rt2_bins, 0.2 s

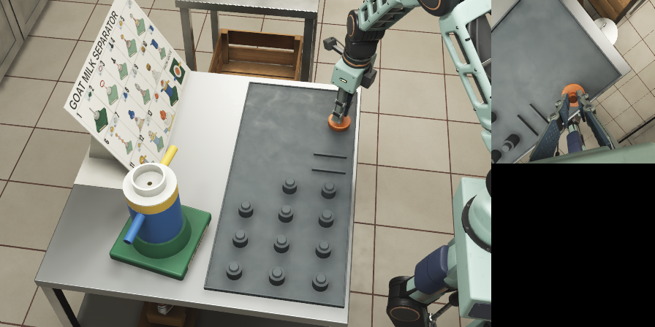R 342 -372 914, 8 -4 -100, -44 -90 0, 19. Base. Camera 391 712 2028, 11 -62 -78, -99 -16 -2

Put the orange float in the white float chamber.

0 134 134 148 128 128 128 229 128 128 128
